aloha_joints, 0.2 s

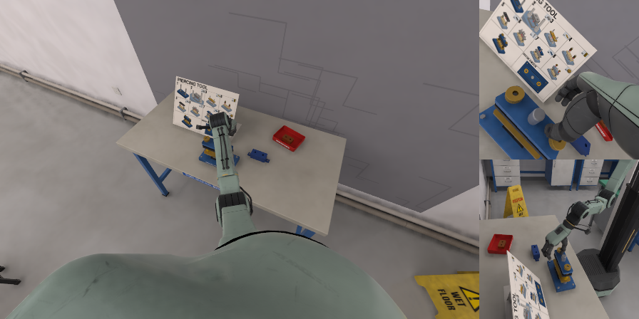R joints -39 34 71 -14 -70 22, 653 434 960, 0 0 -100, 95 30 0, 57, tips 24 20 149, 30 95 150, 8 96 150, -13 48 80. Torso joints 742. Base. Camera 93 38 1713, 51 29 -81, 49 -87 0
[-0.684, 0.589, 1.238, -0.239, -1.228, 0.391, 0.49, 0.024, 0.020, 0.149, 0.030, 0.095, 0.150, 0.008, 0.096, 0.150, -0.013, 0.048, 0.080, 0.742, 0.000, 0.000, 0.000]

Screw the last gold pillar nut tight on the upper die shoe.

[-0.658, 0.600, 1.220, -0.224, -1.210, 0.365, 0.45, 0.020, 0.025, 0.148, 0.030, 0.096, 0.150, 0.008, 0.096, 0.150, -0.013, 0.048, 0.079, 0.742, 0.000, 0.000, 0.000]
